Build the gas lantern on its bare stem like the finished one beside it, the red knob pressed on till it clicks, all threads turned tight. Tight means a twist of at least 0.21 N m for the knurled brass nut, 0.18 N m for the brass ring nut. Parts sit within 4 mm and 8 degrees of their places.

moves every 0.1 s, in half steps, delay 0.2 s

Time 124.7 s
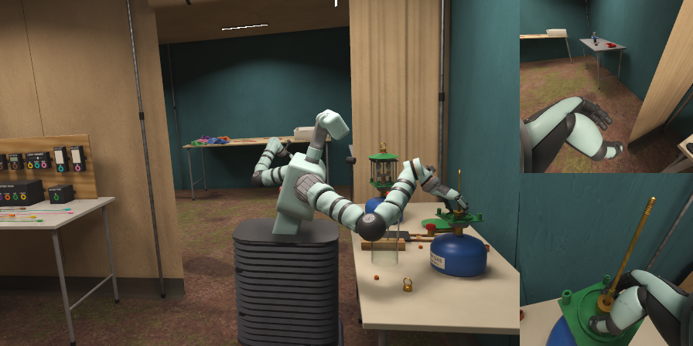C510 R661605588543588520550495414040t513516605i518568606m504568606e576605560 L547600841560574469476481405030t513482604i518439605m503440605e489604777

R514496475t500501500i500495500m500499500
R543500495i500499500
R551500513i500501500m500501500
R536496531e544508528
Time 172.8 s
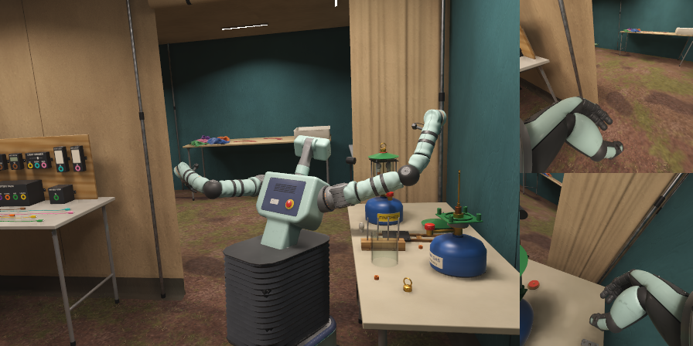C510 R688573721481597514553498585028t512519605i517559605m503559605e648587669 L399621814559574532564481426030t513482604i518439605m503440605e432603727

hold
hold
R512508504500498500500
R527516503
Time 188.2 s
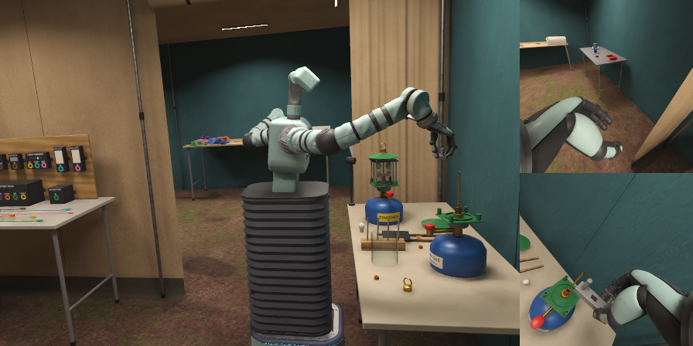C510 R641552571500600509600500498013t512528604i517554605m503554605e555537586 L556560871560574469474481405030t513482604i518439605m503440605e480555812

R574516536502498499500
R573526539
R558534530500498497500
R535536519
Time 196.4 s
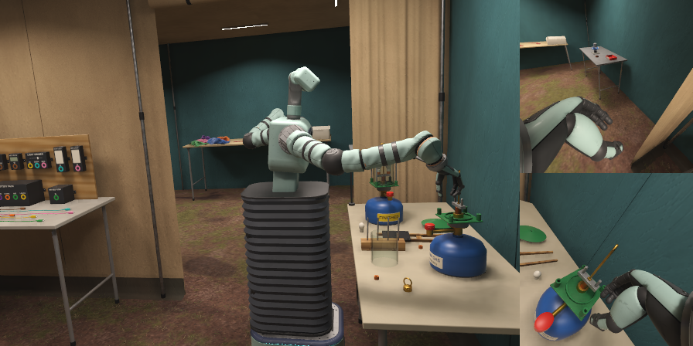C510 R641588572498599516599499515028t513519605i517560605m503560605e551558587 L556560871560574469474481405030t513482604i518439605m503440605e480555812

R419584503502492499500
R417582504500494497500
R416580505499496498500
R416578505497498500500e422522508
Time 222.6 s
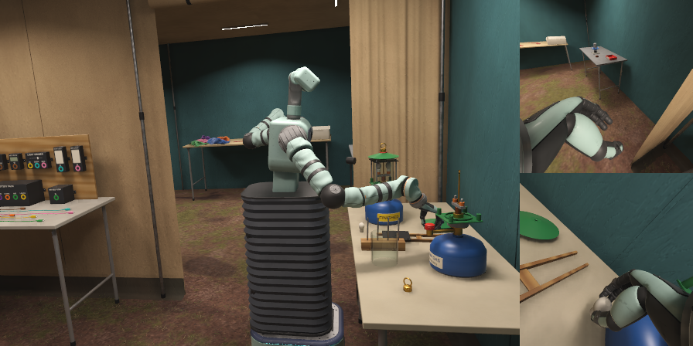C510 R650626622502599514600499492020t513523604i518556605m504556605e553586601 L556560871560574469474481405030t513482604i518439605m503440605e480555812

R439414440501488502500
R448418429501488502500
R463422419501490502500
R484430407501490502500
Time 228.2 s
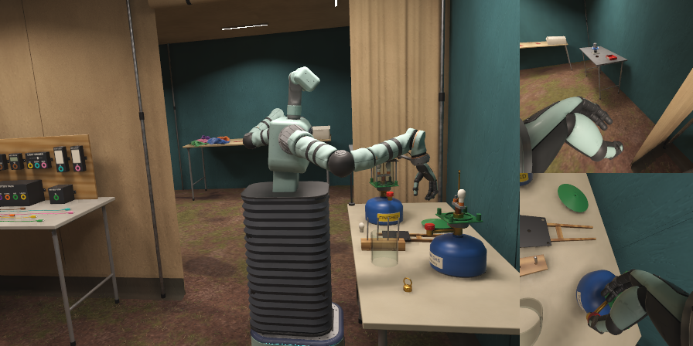C510 R636596609463588471590541510035t513516605i518563605m503563606e565559593 L556560871560574469474481405030t513482604i518439605m503440605e480555812

R469546599487494495500e519538523
R466546599492492491500
R463546597495492489500
R460544596498494487500
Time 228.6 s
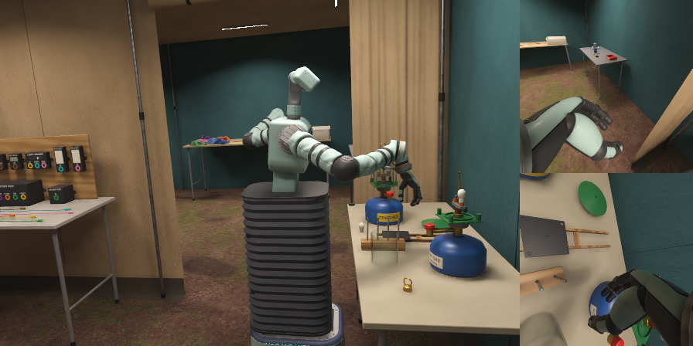C510 R631607631468585459591539509035t513516605i518563605m503563606e569567598 L556560871560574469474481405030t513482604i518439605m503440605e480555812

R459542595501494484500
R456540594505492482500
R455540592509494482500
R455540590512496482500
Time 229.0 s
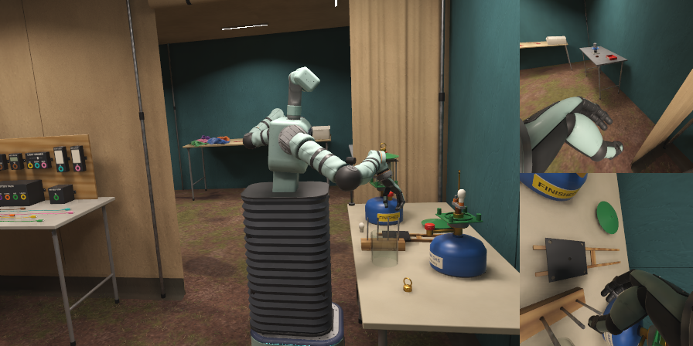C510 R622617653480587456595529514035t513516605i518563605m503563606e571577606 L556560871560574469474481405030t513482604i518439605m503440605e480555812

R455542590516496484500
R455544590519496485500
R456546587520496484500
R459546582521498485500
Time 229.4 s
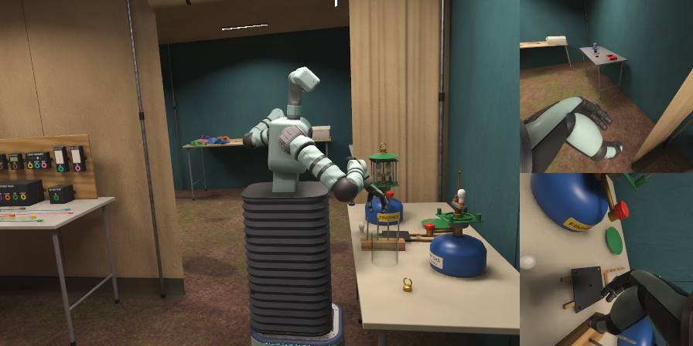C510 R613627674494593464597514519035t513516605i518563605m503563606e569590615 L556560871560574469474481405030t513482604i518439605m503440605e480555812

R466542567518500490500
R474536550513500494500
R483528529507500495500
R494518512
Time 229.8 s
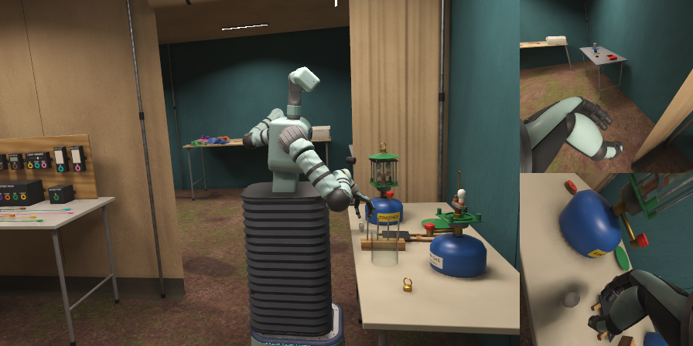C510 R605637691503597477598502521035t513516605i518563605m503563606e564600624 L556560871560574469474481405030t513482604i518439605m503440605e480555812

R498508504
hold
hold
hold
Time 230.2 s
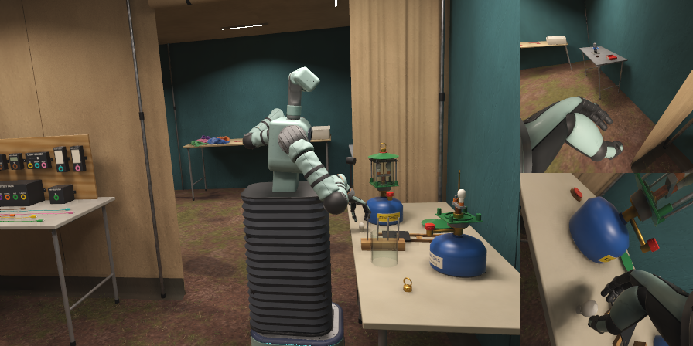C510 R603641694505598479598500521035t513516605i518563605m503563606e563601625 L556560871560574469474481405030t513482604i518439605m503440605e480555812

hold
hold
R502500496
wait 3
R502506499
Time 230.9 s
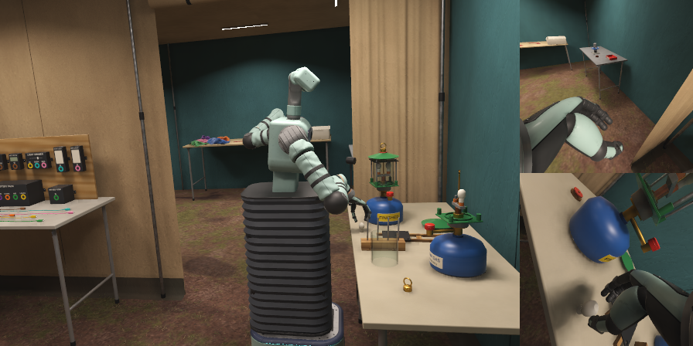C510 R603641694504598479598500521035t513516605i518563605m503563606e563601625 L556560871560574469474481405030t513482604i518439605m503440605e480555812

R502516499503500500500
R500522500
R500524500e504494499
R502520499e506494498
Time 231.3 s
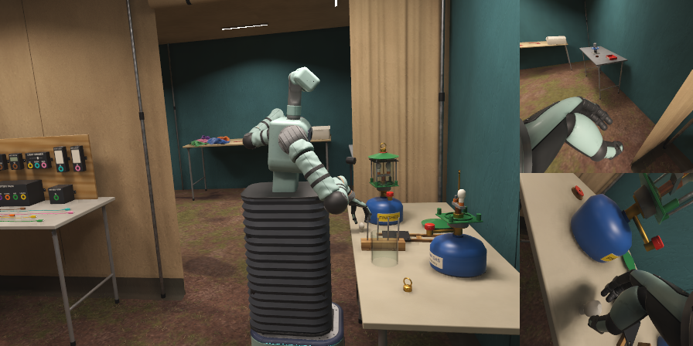C510 R604645694504598480598500521035t513516605i518563605m503563606e563601625 L556560871560574469474481405030t513482604i518439605m503440605e480555812

R502512499
hold
R499500498
hold
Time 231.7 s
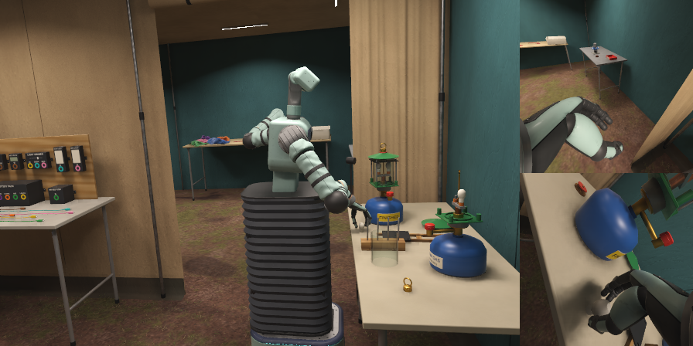C510 R604648694504598480598500521035t513516605i518563605m503563606e564600625 L556560871560574469474481405030t513482604i518439605m503440605e480555812

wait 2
Rt500506500i500496500m500494499
hold
Rt500506500i500496500m500494500
Rt500505500i500496500m500495500
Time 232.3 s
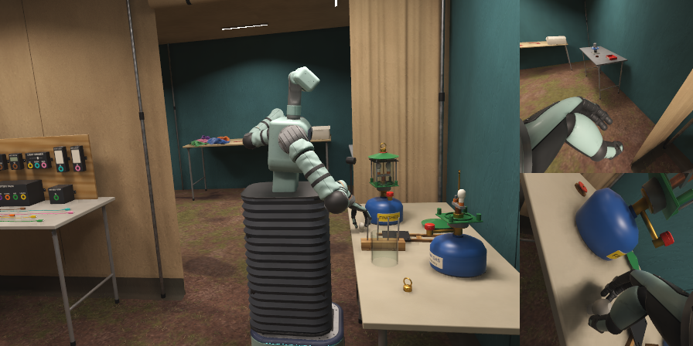C510 R604648694504598480598500521028t513519605i518560605m503559605e564600625 L556560871560574469474481405030t513482604i518439605m503440605e480555812

Rt500504500i500496500m500496500
Rt499499500i500496500m500500499
Ri500496501
Ri500496501
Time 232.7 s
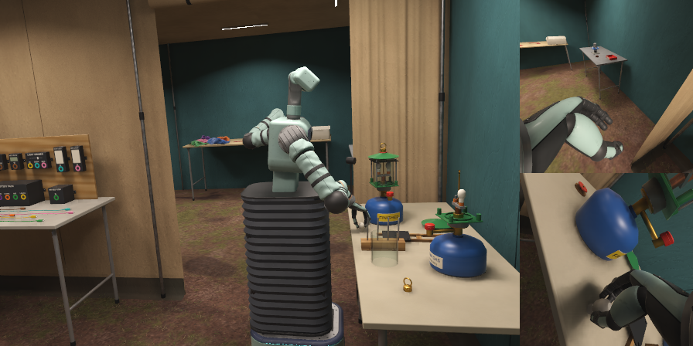C510 R604648694504598480598500521022t513522605i518556605m503556605e564600625 L556560871560574469474481405030t513482604i518439605m503440605e480555812

Ri500495500m500501501
Rt500502499
Rt501507499i500496499m500499500
hold
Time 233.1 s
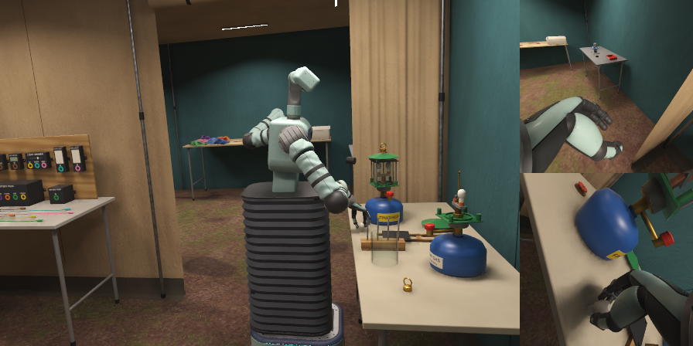C510 R604648694504598480598500521023t512520605i518552606m503557606e564600625 L556560871560574469474481405030t513482604i518439605m503440605e480555812

R502486496i500498499
R506468491t500500501i500498500m500498500
R517450479t499502500i500496500m500496500
R529440465t499503500m500496500e515472470
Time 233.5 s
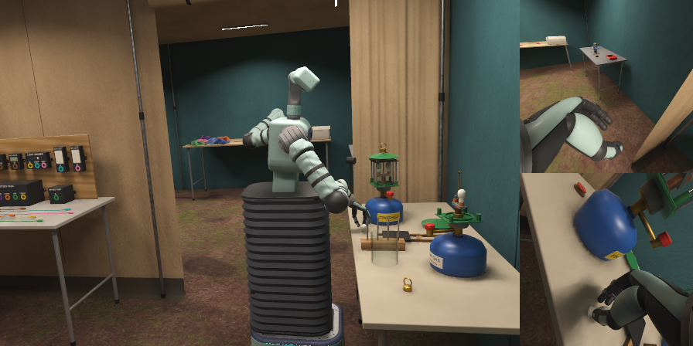C510 R604645694504598480598500521014t513526604i518549605m503556605e564599624 L556560871560574469474481405030t513482604i518439605m503440605e480555812

R521458474t500505500i500495500m500495500e513476476
R508484490t500504500i500495500m500496500
Rt500504500m500496500
Rt500504500m500495500
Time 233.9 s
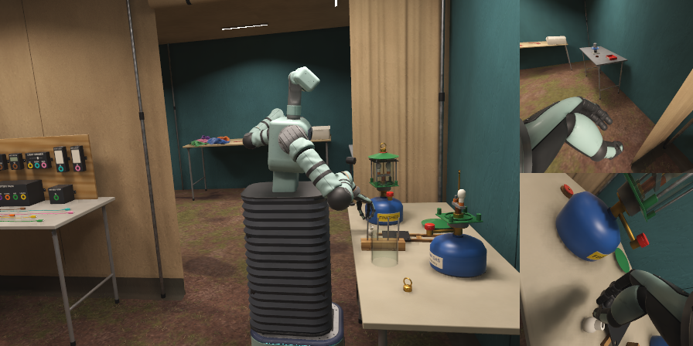C510 R608637689504598480598500521005t513530604i518544606m503550605e566595620 L556560871560574469474481405030t513482604i518439605m503440605e480555812

Rt500504500m500495500
Rt500504500m500495500
Rm500497500
Rt500505498i499496498m500499499
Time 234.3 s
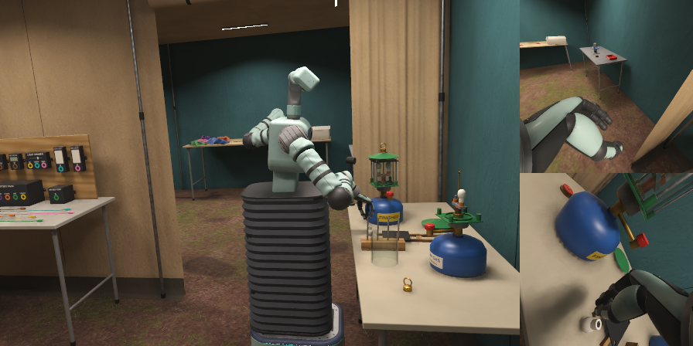C510 R608637689504598480598500521000t513533605i518542606m503545605e566595620 L556560871560574469474481405030t513482604i518439605m503440605e480555812

Rt501508497i499494498m500499499
R500496497i499495498m500499499
R501482494t501502499i500499499m500503500
R505464489t501491501i500513502m500511501
R509460482510508500500t501482501i501520501m500517501
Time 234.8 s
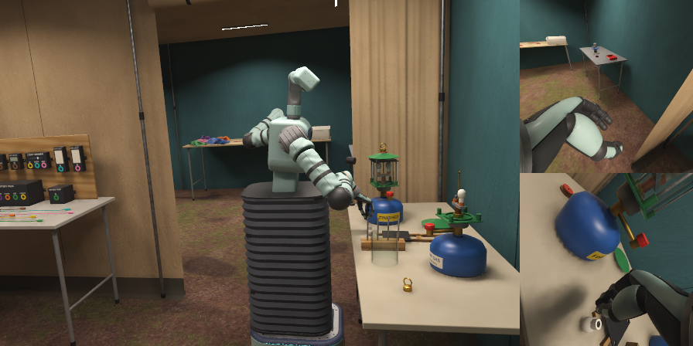C510 R608637689504598480598500521000t512535604i518541605m503543604e566595619 L556560871560574469474481405030t513482604i518439605m503440605e480555812

R514464475522518504500t501482500i501520501m500516501
R515470470531526505500i500516499
R513474466536530502500i499507499m500505500e473484461
R512480465538532498500t500498500i499502499
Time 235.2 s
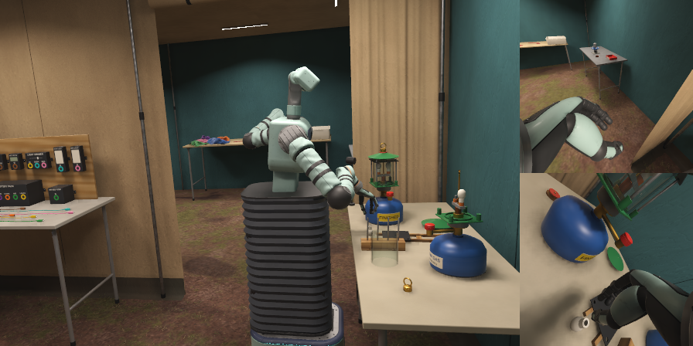C510 R611629685501600491599500512028t513519605i518559607m503560605e563593614 L556560871560574469474481405030t513482604i518439605m503440605e480555812

R510484466538532498500
R505490465537532496500
R496496463537532494500
R490506468538532491500
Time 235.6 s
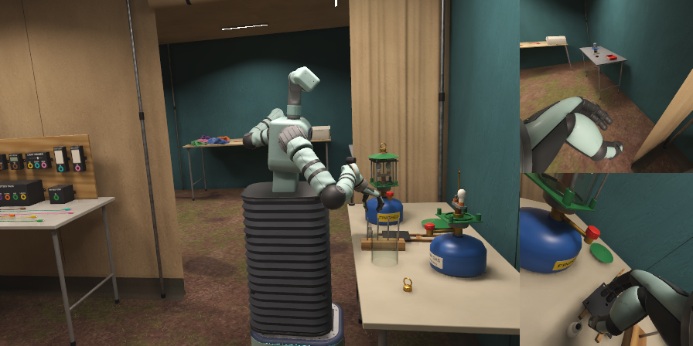C510 R613625678502598519599500488035t513515604i518563606m503563605e554590605 L556560871560574469474481405030t513482604i518439605m503440605e480555812

R487516475536532489500
R483522483536532485500
R480526492535532483500
R480530499533532482500e413532529
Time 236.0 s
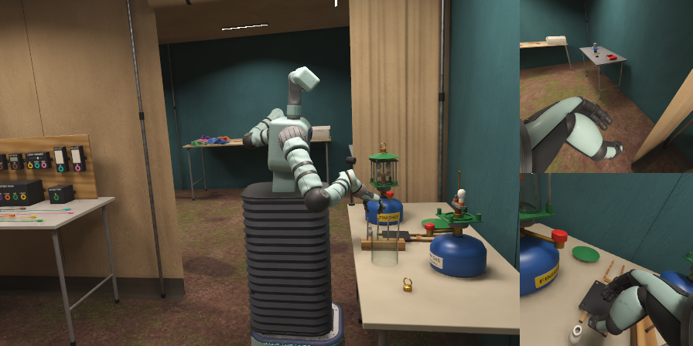C510 R612627673517588544593500464035t513515605i517563606m503563605e535593602 L556560871560574469474481405030t513482604i518439605m503440605e480555812

R481530501532532480500
R481530504531532478500
R481532504530532477500
R482534505528532473500
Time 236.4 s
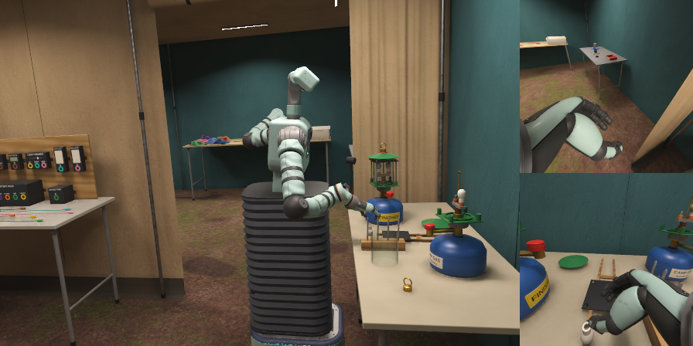C510 R608633673541570558582500442035t513515605i517563606m503563605e515601611 L556560871560574469474481405030t513482604i518439605m503440605e480555812

R483534507525532473500
R485534506520526476500e422526623
R488532504513518481500e438516621
R494528502506510491500e463508594
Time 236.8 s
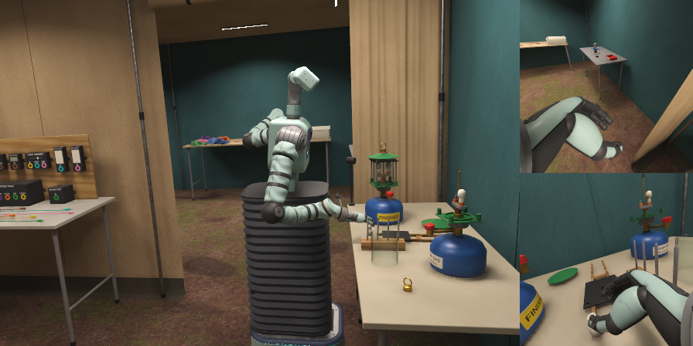C510 R605640675566548558566500425035t513515605i517563606m503563605e496608634 L555560871560574469474481405030t513482604i518439605m503440605e480555812

R498522501e484502555
R502512499500502500500e493502529
R502504496e495500518
hold
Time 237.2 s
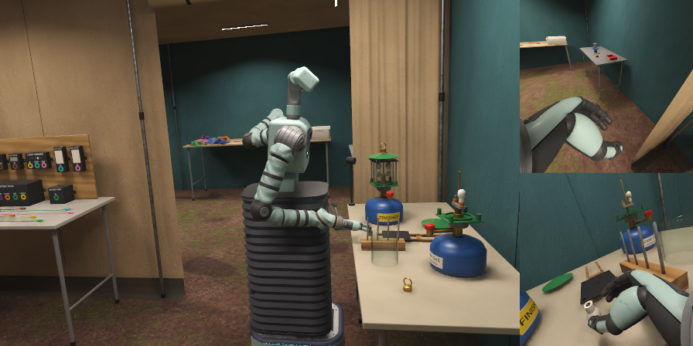C510 R603646675572541556561500421035t513515605i517563606m503563605e491609649 L555560872560574469474481405030t513482604i518439605m503440605e480555812

hold
hold
hold
hold
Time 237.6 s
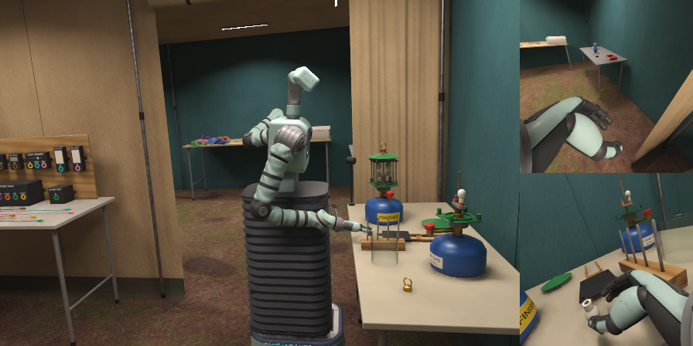C510 R603646675573541555560500420035t513515605i517563606m503563605e490609650 L555560871560574469474481405030t513482604i518439605m503440605e480555812

R503500500
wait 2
R506502501t500499500i500501500m500501500
R511506505i500502500
R516512509m500501500
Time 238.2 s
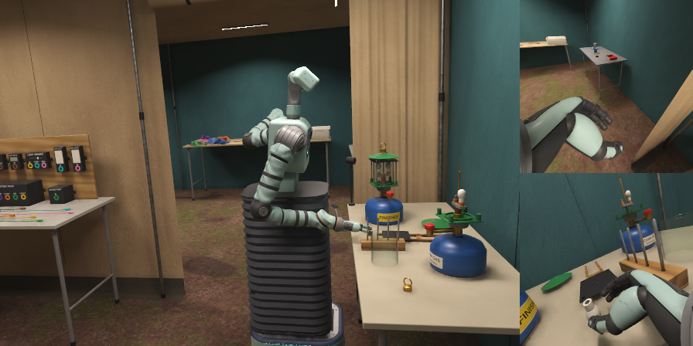C510 R603647675573541555560500420035t513515605i517563606m503563605e491609650 L555560871560574469474481405030t513482604i518439605m503440605e480555812

R520516511t500499500
R518516509
R516514509
R512508506
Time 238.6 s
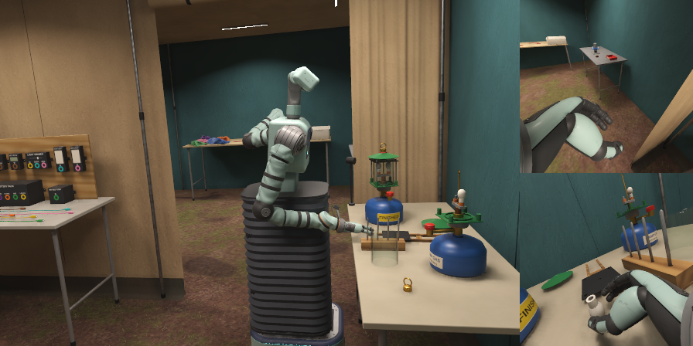C510 R607650678573541555560500420037t513515605i518565606m503564605e495611654 L555560871560574469474481405030t513482604i518439605m503440605e480555812

R508504501
R504502499
hold
hold
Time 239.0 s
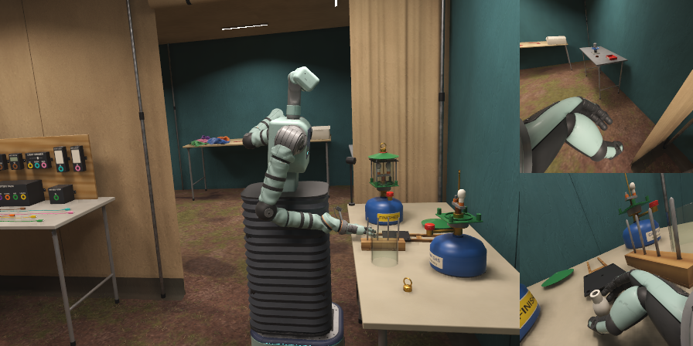C510 R609652679573541555560500420038t513514605i518565606m503564605e496612656 L555560872560574469474481405030t513482604i518439605m503440605e480555812

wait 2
Rt500505500i500494500m500495500
hold
Rt500505500i500494500m500495500
Rt500505500i500494500m500495500
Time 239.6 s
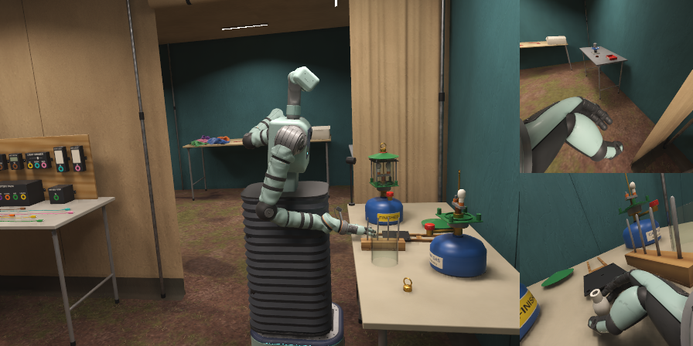C510 R609652679573541555560500420031t513517605i518561606m503561605e496612656 L555560871560574469474481405030t513482604i518439605m503440605e480555812

Rt500504500i500494500m500495500
Rt500504500i500494500m500495500
Rt500500499i500498500m500494500
Rt500502499i500497499m500499499
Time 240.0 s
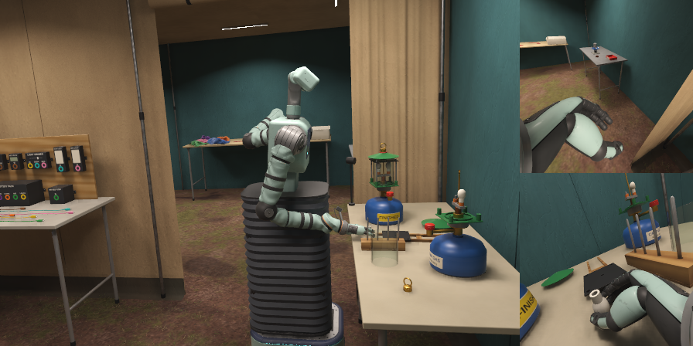C510 R609652679573541555560500420022t513521605i518555606m503556606e496612656 L555560872560574469474481405030t513482604i518439605m503440605e480555812

Rt500507498i500495498m500499499
Rt501510498i500494498
R502498499i500495499
R502496499t501508499m500498499
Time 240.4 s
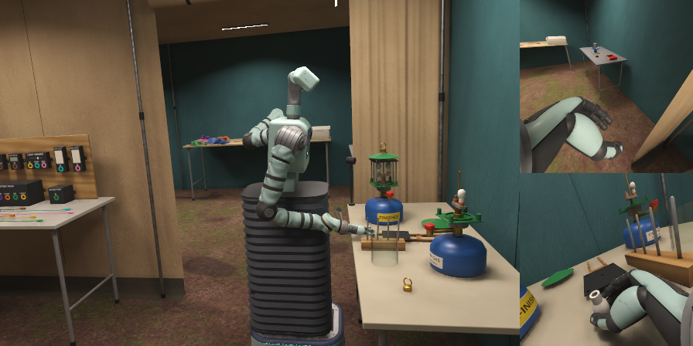C510 R609652679573541555560500420021t513521604i518553605m503555605e496612656 L555560872560574469474481405030t513482604i518439605m503440605e480555812

R502494499
R502490499
R500486497
R500482497
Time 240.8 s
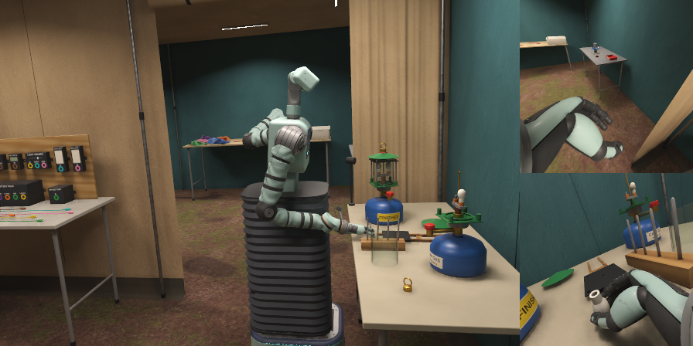C510 R609651679573541555560500420021t513521605i518554606m503555605e496612655 L555560872560574469474481405030t513482604i518439605m503440605e480555812

R500482497
R502482499
R502486499
hold
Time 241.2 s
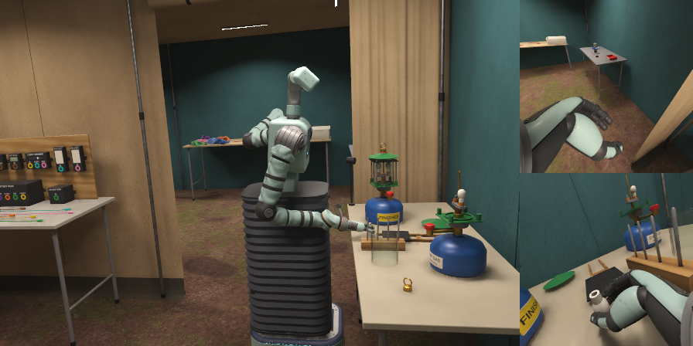C510 R609647679573541555560500420021t513521605i518554606m503555605e496612653 L555560871560574469474481405030t513482604i518439605m503440605e480555812

hold
hold
R505478494
R510456490497498500500e508500463
R518444487484496499500e521502449
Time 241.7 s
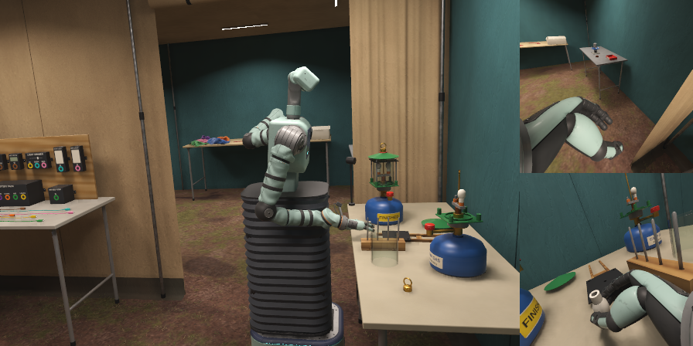C510 R609646679573541555560500420021t513521605i518554606m503555605e496611651 L555560872560574469474481405030t513482604i518439605m503440605e480555812

R526440482468494500500e533502446
R533438477457494501500e543502446
R536440475451494500500e551502450
R538444474450492501500
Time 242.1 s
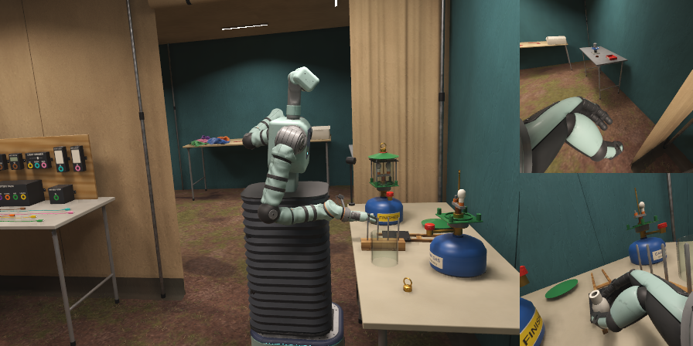C510 R613634676571550550563487424021t513521605i518554606m503555605e502612640 L555560871560574469474481405030t513482604i518439605m503440605e480555812

R538448474448494502500
R537450472448496502500
R534454469450496501500e558496464
R533456467450496501500e557492463
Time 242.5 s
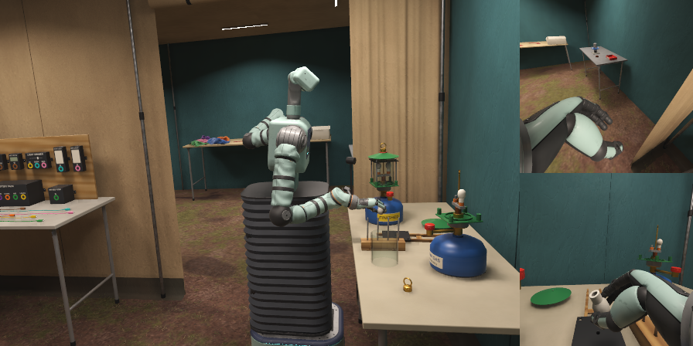C510 R621623669568567530567459438021t513521605i518554606m503555605e515612631 L556560871560574469474481405030t513482604i518439605m503440605e480555812

R533458467449498504500e554490469
R530462467449498504500e552486473
R529464465449498504500e549484473
R528466463447500505500e548484474
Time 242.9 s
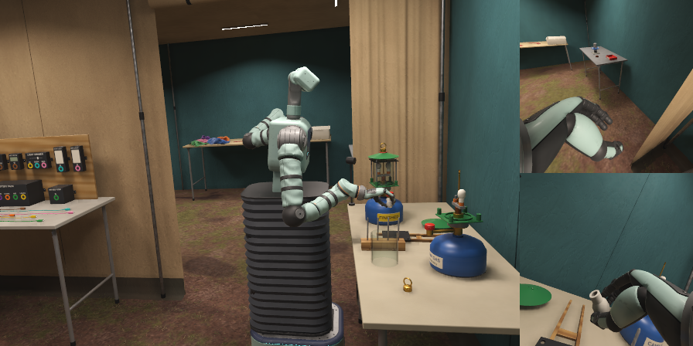C510 R629614662566575503569440460021t513521605i518554606m503555605e527610624 L556560871560574469474481405030t513482604i518439605m503440605e480555812

R528468463447502505500e546482475
R527472462450502505500e543480475
R526472460450504505500e541478474
R526474460449506507500e539476475
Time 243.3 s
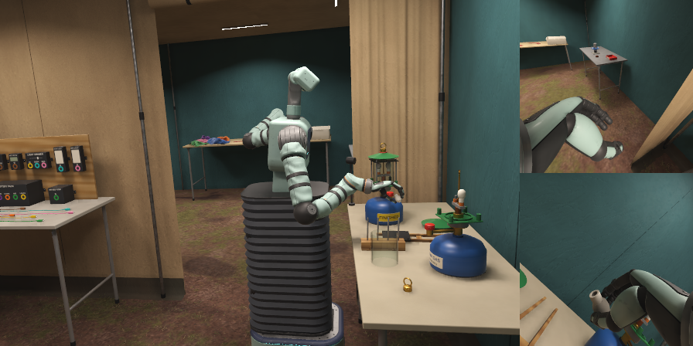C510 R635607653563572473572432486021t513521605i518554606m503555605e537606618 L556560871560574469474481405030t513482604i518439605m503440605e480555812

R525476458450506508500
R523476460450506508500
R524476457450508508500
R525476456450510508500
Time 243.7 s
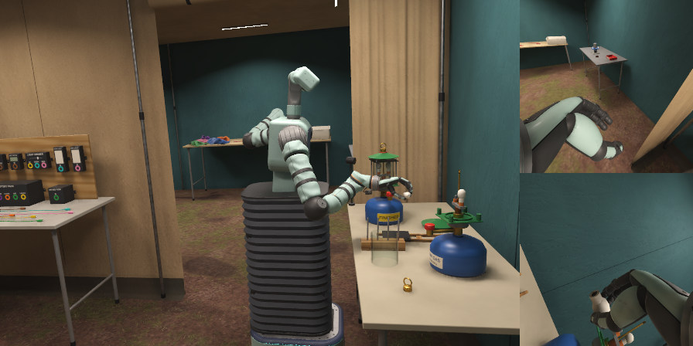C510 R640601643558559444575435510021t513521605i518554606m503555605e545600613 L556560871560574469474481405030t513482604i518439605m503440605e480555812

R524478454451512510500e532472480
R524478454452512509500e532470480
R525478451452514509500e530472484
R525478448452516512500e530472487
